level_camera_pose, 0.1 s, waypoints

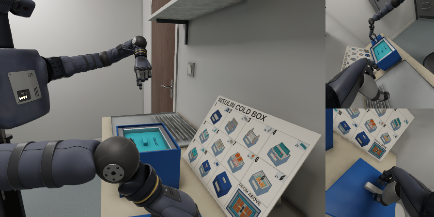R 29 362 321, 0 100 0, 98 0 18, 32, tips 15 24 125, 21 70 125, 4 70 125, -12 71 121, -28 73 109. L -109 156 954, 0 100 0, -23 0 97, 48, tips 15 -3 124, 15 -90 126, 6 -43 74, -10 -40 66, -21 -39 59. Base. Camera 435, 0 27 96, 100 -2 0
R507591330500600500598500518032t500500500i500500500m500500500r500500500l500500500 L473539488500600500477500597048t500500500i500500500m500500500r500500500l500500500 B500500500

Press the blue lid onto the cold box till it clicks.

R508598331500600500598500518020t500506500i500495500m500495500r500496500l500495500 L473539489499600500478500597048m500499499l500500499
